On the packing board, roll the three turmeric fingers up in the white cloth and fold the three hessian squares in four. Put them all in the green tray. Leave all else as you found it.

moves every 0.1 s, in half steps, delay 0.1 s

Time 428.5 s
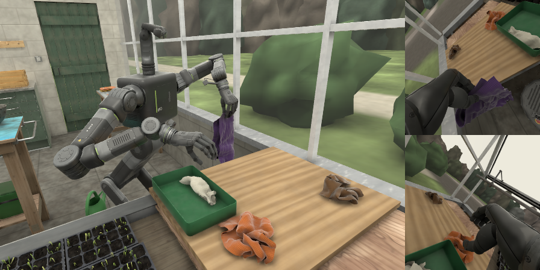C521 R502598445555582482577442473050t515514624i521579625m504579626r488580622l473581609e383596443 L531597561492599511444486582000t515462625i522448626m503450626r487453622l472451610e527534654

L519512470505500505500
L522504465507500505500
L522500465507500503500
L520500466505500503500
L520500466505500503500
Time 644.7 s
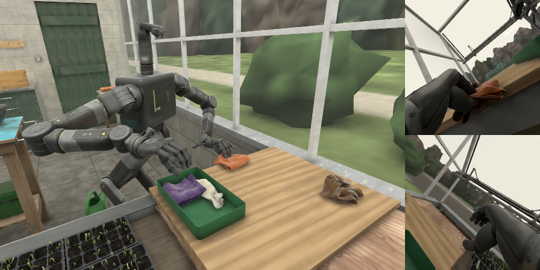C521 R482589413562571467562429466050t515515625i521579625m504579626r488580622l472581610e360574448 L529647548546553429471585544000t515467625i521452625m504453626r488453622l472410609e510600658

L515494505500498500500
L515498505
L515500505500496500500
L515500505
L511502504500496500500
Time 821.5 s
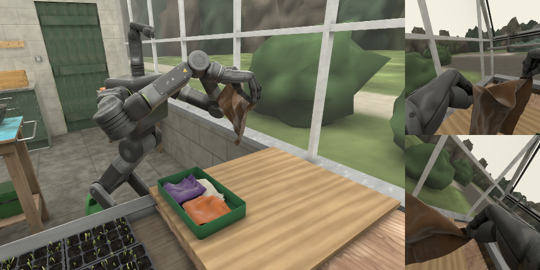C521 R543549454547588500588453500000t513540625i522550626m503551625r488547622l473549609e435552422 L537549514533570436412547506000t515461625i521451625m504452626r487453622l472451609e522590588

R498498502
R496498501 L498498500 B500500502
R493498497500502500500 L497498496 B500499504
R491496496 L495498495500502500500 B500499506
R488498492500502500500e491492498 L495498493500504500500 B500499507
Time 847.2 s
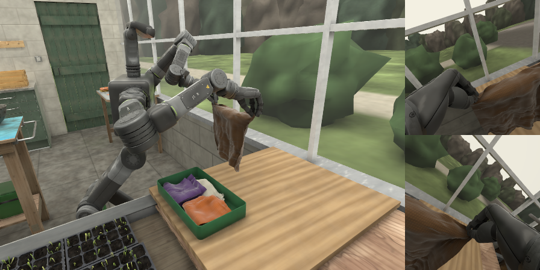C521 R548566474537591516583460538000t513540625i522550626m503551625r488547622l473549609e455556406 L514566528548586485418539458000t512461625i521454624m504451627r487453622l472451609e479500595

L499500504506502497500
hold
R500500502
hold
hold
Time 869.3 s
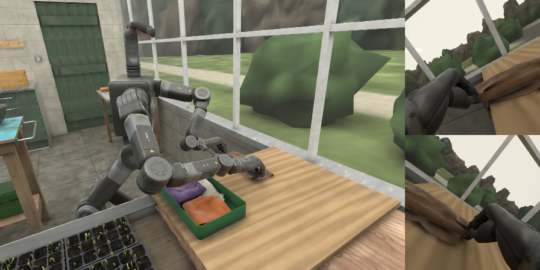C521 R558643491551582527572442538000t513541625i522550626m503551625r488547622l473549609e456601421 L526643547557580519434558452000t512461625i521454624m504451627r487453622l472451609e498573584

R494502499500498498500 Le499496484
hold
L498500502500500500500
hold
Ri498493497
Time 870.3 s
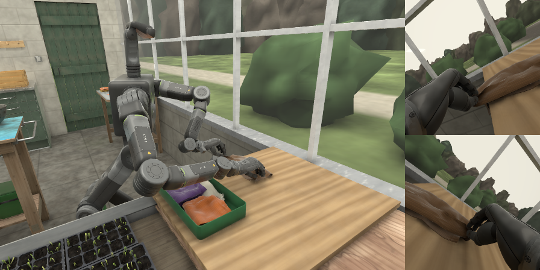C521 R557643491552581527571441539017t515532624i521563626m504564626r487564623l471565610e456601421 L525643547557580520435559452015t515469624i521441626m504437627r487435623l471434610e498572583

R501494506t500496500r501504499l501505499 L503496504t500504500l501496499e501504504
R501494506 L503496504e501502504
R503494506 L505494503e501500504
R503494506 L505494503e501500504
R501496506 L503494504e501502504
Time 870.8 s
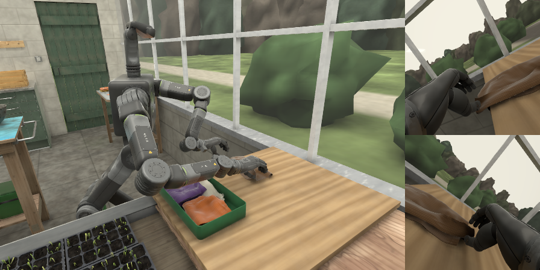C521 R558642492552581528571441539030t515524624i521570625m504569626r488570622l472572609e457601421 L526643547557580520435559452030t515476624i521430626m505431625r487430622l473428609e499572585

R501492506 L502494502e499502504
R501494504 L502496502e498502502
R500496502 Le500502500
L498498502
hold
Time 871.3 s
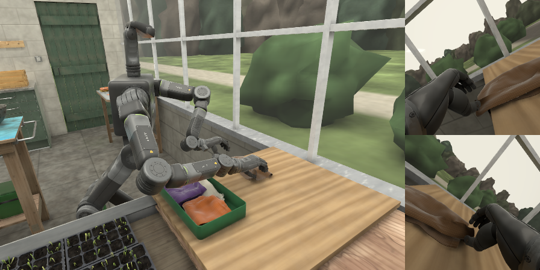C521 R559642493552581528571441539030t515524624i521570625m504569626r488570622l472572609e458601421 L527642547557580520435559452030t515476624i521430626m505431625r487430622l473428609e499573586

hold
R494496499 L494498501
R489494496500502502500 L487496498500498502500e499490484
R482492493498502502500 L480494494e499482474
R478490490498500502500 L478494490498498502500e499480472
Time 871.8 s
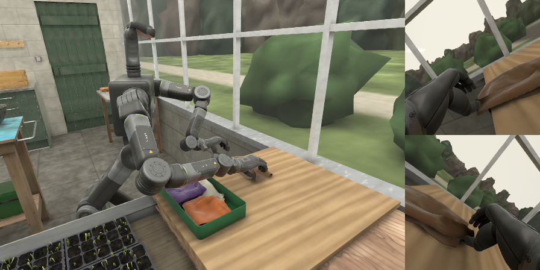C521 R558641492551581527572442538030t515524624i521570625m504569626r488570622l472572609e457599420 L526642547556580521435558451030t515476624i521430626m505431625r487430622l473428609e499570583

R477492488499500504500 L476494492499496504500e499482472
R478492490499500504500 L476494492499496504500e497484472
R478492490 L476494492499498504500e497484474
R478490490498500502500 L476492492499498504500e498482478
R475492489497500505500 L474494493499496504500e495488476
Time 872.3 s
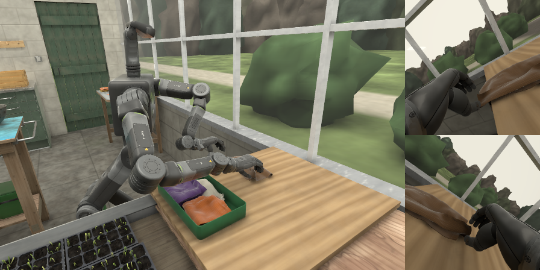C521 R552640489549583526573444539030t515524624i521570625m504569626r488570622l472572609e453594416 L519641544553582521434555449030t515476624i521430626m505431625r487430622l473428609e498566576

R478490490 L478494492501496504500e496486478
R482494493498500502500 L482496493e497492482
R489496494 L487496496498498502500e498494490
hold
hold
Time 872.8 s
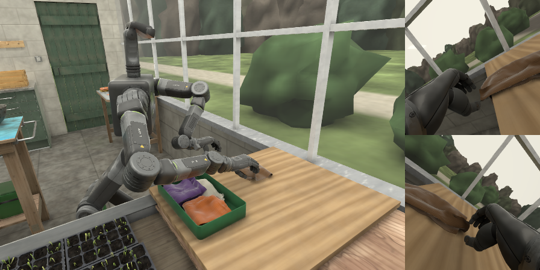C521 R547638486547585525575447540030t515524624i521570625m504569626r488570622l472572609e451591413 L515640542550584522434553447030t515476624i521430626m505431625r487430622l473428609e497564573

hold
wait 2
L500498500
hold
R500498502
L500500502
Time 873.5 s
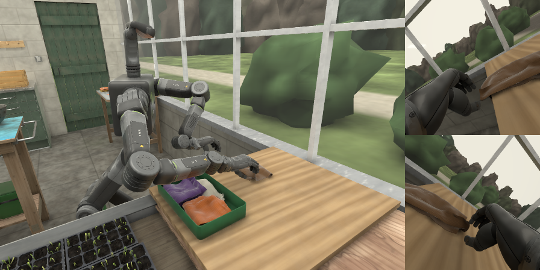C521 R547638486547585525575447540030t515524624i521570625m504569626r488570622l472572609e451591413 L515640542550584522434553447030t515476624i521430626m505431625r487430622l473428609e497564573

hold
R498498502500500502500t500498500i500502500m500502500r500502500l500502500 L498498502
R500494510497498505500t500492500i500507500m500508500r500508500l500507500 L498490509498502500500
R501490518495498507500t500487500i500513500m500513500r500512500l500513500 L497482515496504503500e506490521
R503488526492498514500t500483500i500516500m500516500r500516500l501513501 L496474523494506503500e512484538
R504486532489498518500t500482500i500517500m500517500r500516500l501512499 L496468529493508503500e511480547
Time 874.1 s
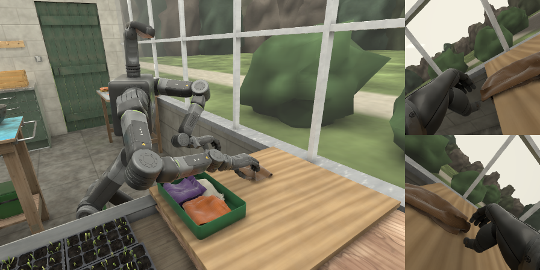C521 R547638488543587524577451541050t515515625i521580625m504580626r488580622l472583609e456587413 L514637544549585519432551448030t515476624i521430626m505431625r487430622l473428609e499561578

R505484536490498520500t500485500i500514500m500514500r500515500l501509498 L496466531491510504500e511476555
R503484538490496520500l500508497 L496464529491508504500e509480557
R499488539490496520500 L496466529493508505500e508484564
R499490537489496518500 L499464529493510503500e505484566
R497492537489498518500 L504462532491512504500e499472567
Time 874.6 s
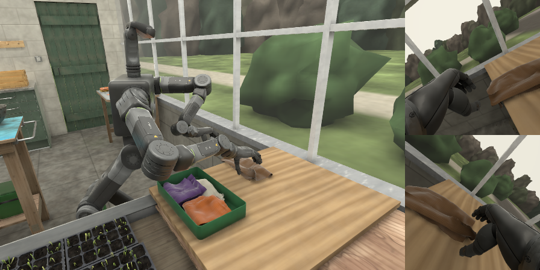C521 R548635497525596515583470548085t515497625i521597625m503596626r488597622l473597606e469583417 L513629551547588509426544450030t515476624i521430626m505431625r487430622l473428609e501556594

R497494537489498518500 L509460535491512504500
R495496538489498516500 L513460534491514504500
R495498536489498516500 L515460534490516502500
R494500534491500516500 L517458535490516502500
R493502536491500516500 L517458535491516504500
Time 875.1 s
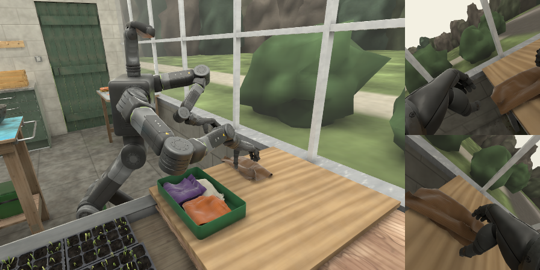C521 R547635507509599506585489551085t515497625i521597625m504596626r488597622l472597606e480584426 L517618560544589494418538457030t515476624i521430626m505431625r487430622l473428609e498542614

R492502534491498516500 L517460535491516504500e463460591
R494504532491498516500 L519458535490516502500e456466596
R496506529491500514500 L521460535490516502500
R495510527491500514500 L523460534490516502500
R496518519492500512500 L525464532492514500500
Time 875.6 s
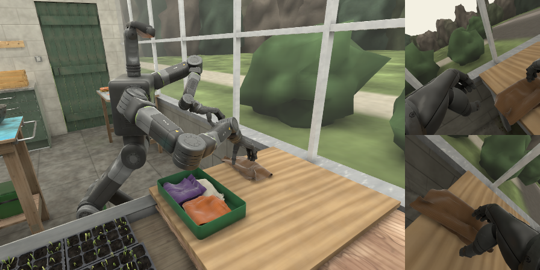C521 R545637515494600497585507552085t515497625i521597625m504596626r488597622l473597606e489585435 L523608568540590480411532467030t515476624i521430626m505431625r487430622l473428609e485532638

R496526513496500509500 L526468530494512499500e448496567
R497522505497500505500e508502511 L523474522496510499500e460510555
R498514500498500502500 L515482513498506498500e473510538
R500506500 L507490507e487506519
R498502500
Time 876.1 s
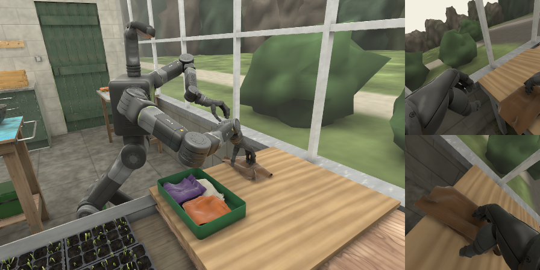C521 R544642517488599493585514551085t515497625i521597625m504596626r488597622l473597606e491587438 L528601574538588473409531474030t515476624i521430626m505431625r487430622l473428609e475532650

hold
hold
hold
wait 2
R498498498 L498498498
hold
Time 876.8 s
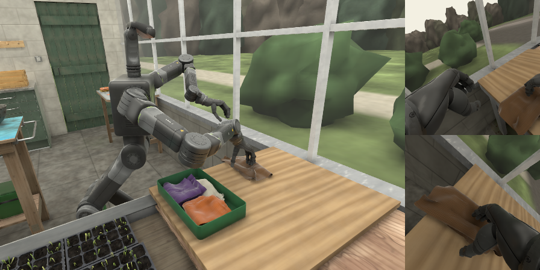C521 R544642517488599493585514552085t515497625i521597625m504596626r488597622l473597606e491587438 L529601574538588473409531473030t515476624i521430626m505431625r487430622l473428609e475532650

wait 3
R498500500
R498502500
R498502500
R498502500
R498504500
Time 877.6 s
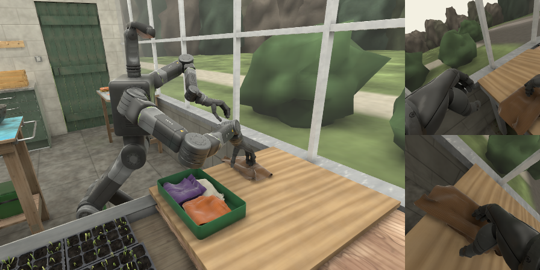C521 R544643517488599493585514552085t515497625i521597625m504596626r488597622l473597606e491587438 L529601574538588473409531473030t515476624i521430626m505431625r487430622l473428609e475532650

hold
R500502500
R500502500
R498504498
R498504498
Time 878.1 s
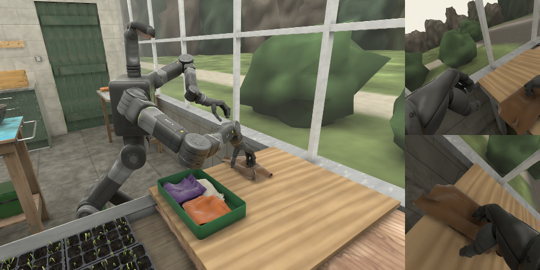C521 R544644517488599493585514552085t515497625i521597625m504596626r488597622l473597606e491588438 L529601574538588473409531473030t515476624i521430626m505431625r487430622l473428609e475532650

R498502500
R498502500
R498502500
R498502500
R498502500
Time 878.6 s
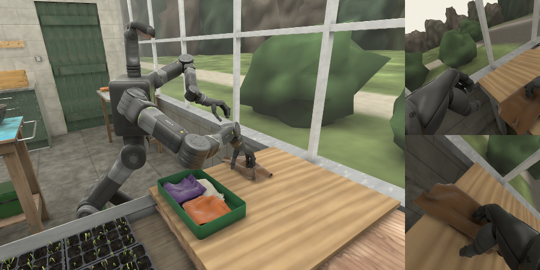C521 R544646517488599493585514552085t515497625i521597625m504596626r488597622l473597606e490588438 L529601574538588473409531473030t515476624i521430626m505431625r487430622l473428609e475532650

R498502500
R498502500
R498502500
R498502500
R500504500
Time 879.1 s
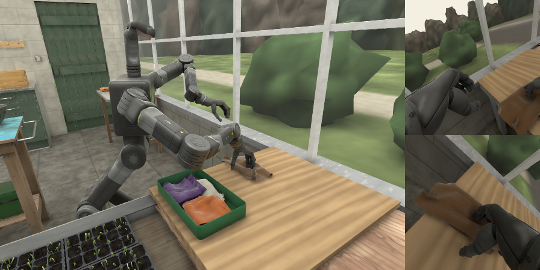C521 R544647517488599493585514552085t515497625i521597625m504596626r488597622l473597606e490589439 L529601574538588473409531473030t515476624i521430626m505431625r487430622l473428609e475532650

hold
R498498500
Rm501502500
hold
hold
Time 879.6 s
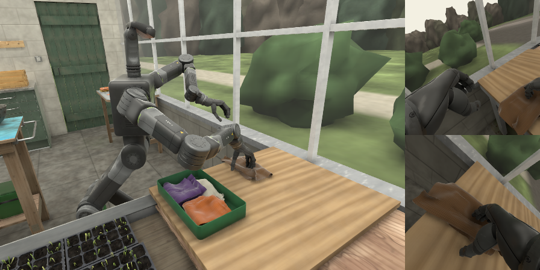C521 R544647517488599493585514552085t515497625i521597625m504596626r488597622l473597606e490589439 L529601574538588473409531473030t515476624i521430626m505431625r487430622l473428609e475532650

hold
hold
hold
hold
R500498500
R505498503m500501499
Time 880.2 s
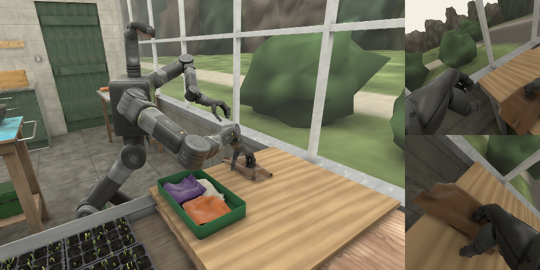C521 R544647517488599493585514551085t515497625i521597625m504597625r488597622l473597606e490589439 L529601574538588473409531473030t515476624i521430626m505431625r487430622l473428609e475532650

R507498505
R507498505
R505498505
R505498505m499501501
R505496505
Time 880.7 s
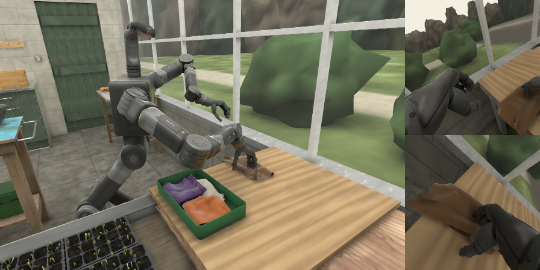C521 R546647518488599493585514552085t515497625i521597625m504597625r488597622l473597606e492589441 L529601574538588473409531473030t515476624i521430626m505431625r487430622l473428609e475532650

R505498505
R505498503
R507498503m500499500
R507498505
R505498505m501500500
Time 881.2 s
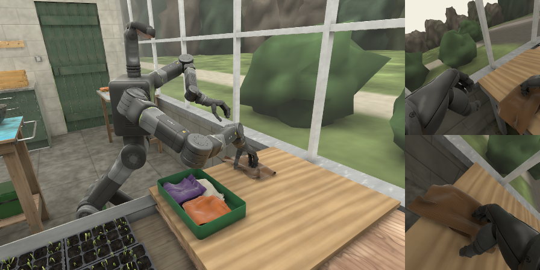C521 R548647519488599493585514552085t515497625i521597625m503596625r488597622l473597606e493589442 L529601574538588473409531473030t515476624i521430626m505431625r487430622l473428609e475532650

R505498505
R505498505
R505498503
R505498503
hold
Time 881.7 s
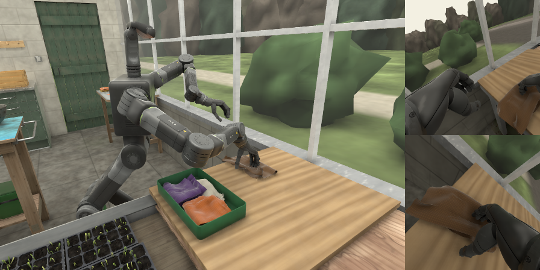C521 R550647521488599493585514552085t515497625i521597625m504596625r488597622l473597606e494589444 L529601574538588473409531473030t515476624i521430626m505431625r487430622l473428609e475532650

hold
R500498500
hold
Rm499501500
hold
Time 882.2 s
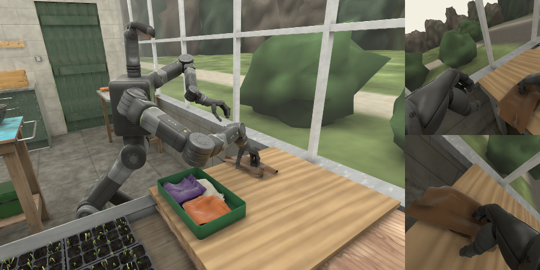C521 R550647521488599493585514552085t515497625i521597625m504597625r488597622l473597606e494590444 L529601574538588473409531473030t515476624i521430626m505431625r487430622l473428609e475532650

L498500498t500504500i500496500m499496500r500496500l500496500
R498496500 L498508490500496502500t500509500i500491500m499490500r500490500l500492500
R500492500 L499516482499494504500t500509500i500491500m500491500
R502488500 L499526474500490508500l500494500
R502486500 L500532469500488508500
R502486500 L500534467500488508500
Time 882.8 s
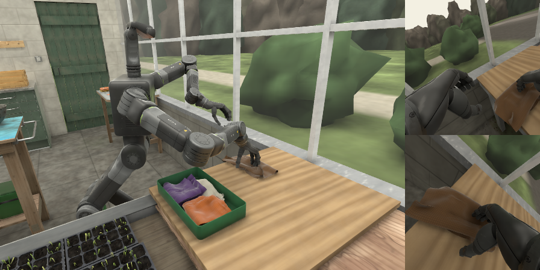C521 R551646521488599493585514551085t515497625i521597625m504597625r488597622l473597606e494589444 L529607569535590475409526467049t515485624i521421626m504421625r487420622l472419609e483535642

R503488495 L500534467500488508500
R504488491 L500532467498488509500
R507490484500500498500 L500532467498490509500
R512490479501500496500 L500532469500492508500
R515492473503500493500 L502534469500492508500
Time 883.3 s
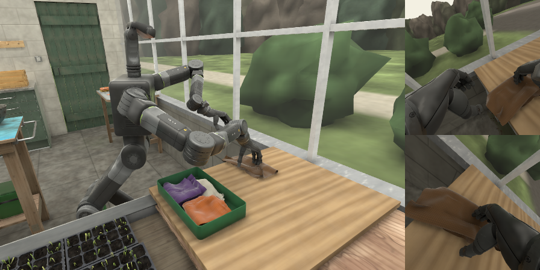C521 R553643518489599493585512552085t515497625i521597625m504597625r488597622l473597606e494587442 L529617560530593477411518458050t515485624i521421626m504421625r487420622l472418609e492542630

R514492469503500493500 L502532469500492508500
R516492466503500493500 L502534469498492509500e520520455
R518492466503500493500 L502534471498490509500e518520456
R519494464505500495500t500504500i500496500m500496500r500496500l500496502 L501534475500490508500e515528462
R521492461505500495500i500495500m500495500 L500534480500492508500
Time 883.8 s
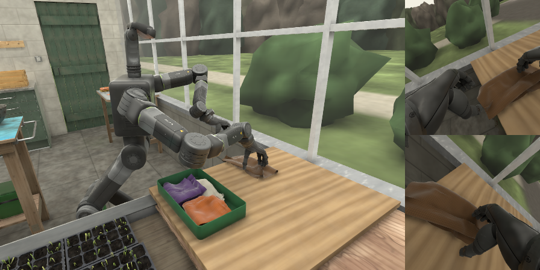C521 R559642508495600497585506552083t515498625i521596625m504596625r488596622l472596606e490586437 L530626552524595479414511450050t515485624i521421626m504421625r487420622l472418609e497548619

R521494459503500493500t500504500i500495500r500496500l500496502 L497534486502494508500
R523492461t500504500i500496500m500495500r500496500l500497501 L498532490502494508500
R520494466501500496500t499500500i500499500m501500500 L499528494501494506500
R515494475501500496500t500505500i500497500m500498500 L497522496501496506500
R507496484502500498500t500502500i500499500 L498510500
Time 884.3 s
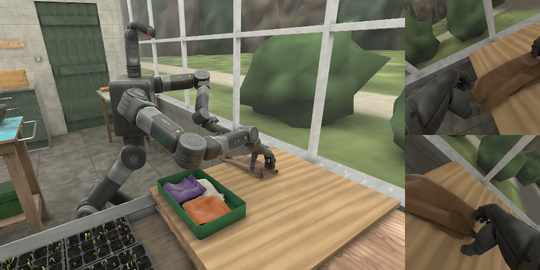C521 R565641499499600499585501552073t515503625i521590625m504591625r488591622l473589609e488585433 L530635549519596481416506445050t515485624i521421626m504421625r487420622l472418609e499554614

Rt500503500i500498500 L498504500
Rt500499500i500501500m500499500e502492500
hold
hold
hold
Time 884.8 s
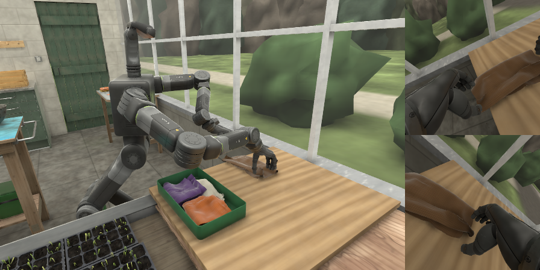C521 R565641498500600500585501552070t515504625i521589625m504590625r488590622l473589609e487584432 L530636549519596481416505445050t515485624i521421626m504421625r487420622l472418609e499555613

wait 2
L498496502
R496496503
L498496502
R498496502
hold
Ri500499500m500498500r500499500l499500500 Lt500497500i500502500m500502500r500502500l500502500
Rt500506500i500493500m500493500r500493500l499495500 L498500502498500502500t500493500i500505500m500505500r500505500l500506500
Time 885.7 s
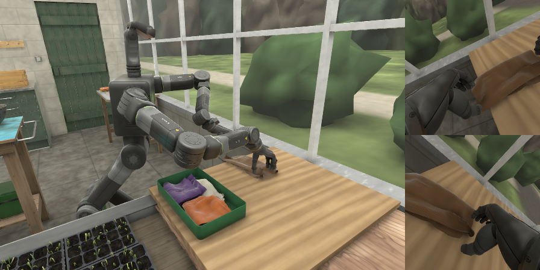C521 R565640498500600500585501552070t515504625i521589625m504589625r488590622l473589609e488584432 L530636549519596481416505445050t515485624i521421626m504421625r487420622l472418609e499554614

R498498500500502498500t500510500i500488500m500488500r500488500l500491500 L498500502499500504500i500505500m500505500r500505500
R498500500502504498500t500510500i500488500m500488500r500488500 L500502502497500507500t500495500i500505500m500505500r500506500l500505500
R500500500502506498500t500510500i500490500m500493500r500489500l500496498 L500506502496500509500i500502500m500501500
R500500500502506498500t500509500i500495500m500495500r500495500l499500499 L500508502494500511500t500501500i500502500m500501500r500502500
R498500500502504498500t500500499i500499500m500498500r500497500l499496500 L502506502494500511500t500498500i500502500m500501500
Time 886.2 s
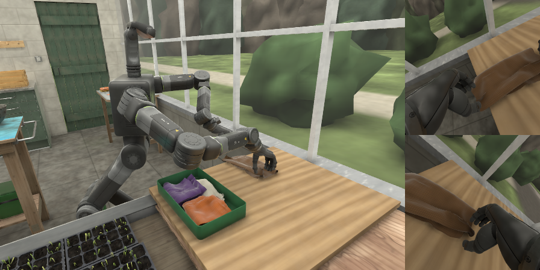C521 R565641498501600500587499549043t515517625i521574625m504576625r488575622l473578609e487584432 L530637549513597478416499445036t515478624i521427626m504427625r487428622l472426609e499555616

R498500500502506498500t500504499i500495499m500495499 L502506502494500511500t500494499i500504499m500503499
R498500500502506498500t500502500i501499500m500498500l500497500 L502506500494500509500t500499500i500501500m500501500
R498500500499506496500t500504500i500498500 L502506500494500509500
R498500500499506496500t500500501i500501500 L502506502496500511500
R498500500502506498500t500501500 L502506502496500511500
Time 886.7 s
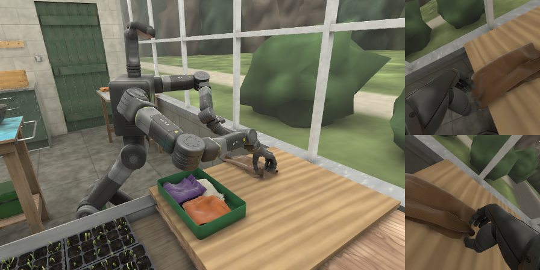C521 R566642497504600501589496545035t515521624i521571625m504572625r488573622l472575609e486585431 L531639548503596473417487446033t515477624i521429626m504428625r487428622l472426609e498556618

R500500500502504498500 L500508502494500511500
R498502500502504498500 L500508502496500509500
R498504500 L500510502496500509500
R498504500t500499500 L500512502496500509500
R498504502 L500512502495500507500
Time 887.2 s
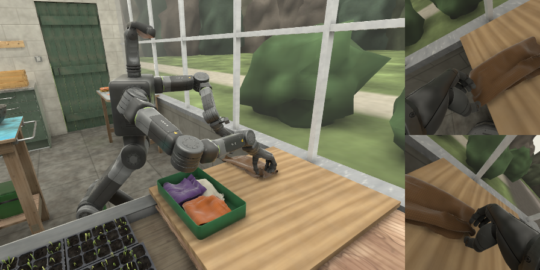C521 R566643497505600503591494541035t515522624i521572625m504572625r488573622l472575609e485586431 L531642548493595469419477446034t515477624i521429626m504428625r487428622l472426609e497558620

R498506502 L498512502495500507500
R498506502 L498512502498500509500
R498504500 L500510502497500507500
R498502500 L500506502
L498502502498500502500
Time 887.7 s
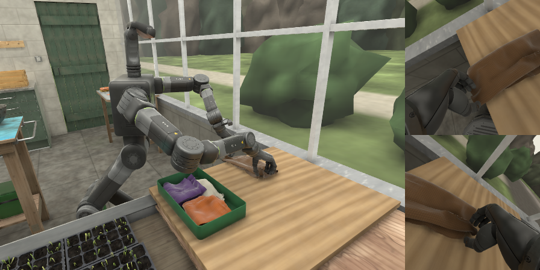C521 R566645497505600503591494541036t515521624i521572625m504572625r488573622l472575609e485587431 L531646548487593466421470447034t515477624i521429626m504428625r487428622l472426609e497561620

R498498502
L498498500500500500500
hold
Rt500502500m500498500r500498500l500499500 Lt500498500i500502500m500502500r500502500l500502500
Rt500505500i500496500m500495500r500495500l500495500 L496498501t500495500i500506500m500505500r500506500l500505500
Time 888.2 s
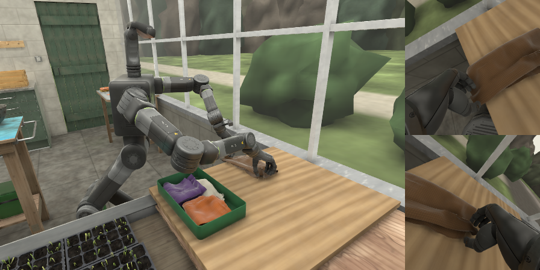C521 R566645497505600503591494541035t515521624i521572625m504572625r488573622l472574609e485587431 L531646548486593466421469447033t515477624i521429626m504429625r487428622l472426609e497561620

Rm500495500r500495500 Ll500505500
Rt500504500i500496500m500495500r500494500l500495500 L494496501t500495500i500506500m500505500r500506500l500505500
Rt500504500i500496500m500495500r500494500l500495500 L494496499t500496500i500506500m500505500r500506500l500505500
Rt500504500i500496500m500494500r500494500l500494500 Lt500496500i500506500m500505500r500506500l500505500
Rt500504500i500496500m500494500r500494500l501494500 L496498499t500496500i500506500m500505500r500506500l500505500
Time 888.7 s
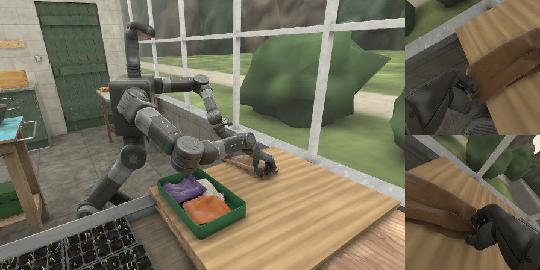C521 R566645497505600503591494541021t516528624i521565625m504563626r488563622l472566609e485587431 L531646548486593466421469447017t515470624i521439626m504437625r487438622l472435609e497561620

Rt499504500i500496500m500494500r500494500l501494500 L494498499t500496500i500506500m500505500r500506500l500505500
Rt499504500i500496500m500494500r500494500l500494500 L494498499t500495500i500506500m500505500r500506500l500505500
Rt500504500i500496500m500494500r500494500l500494500 L494498499t500495500i500507500m500505500r500506499l500505500
Rt500505500i500496500m500494499r500494500l500494500 L494498499t500495500i500507499m500505500r500506499l500505500
Rt500505500i500496500m500494499r500494500l500494500 Lt500495500i500507498m500505500r500506500l500505500
